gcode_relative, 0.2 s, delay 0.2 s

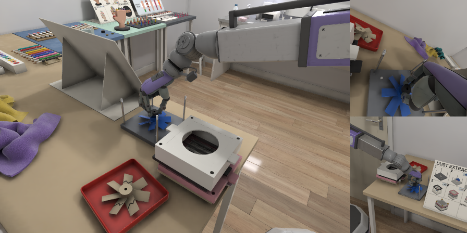R 734 51 822, -1 0 -100, 73 69 -1, 17, tips 14 29 122, 24 61 122, 6 61 122, -8 29 64, -17 31 56. Base. Camera 392 517 1216, 40 -71 -58, -85 -52 5

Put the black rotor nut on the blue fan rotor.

G91 G1 X0.0 Y0.0 Z0.0 A0.3 B0.1 C-18.9 S1.4
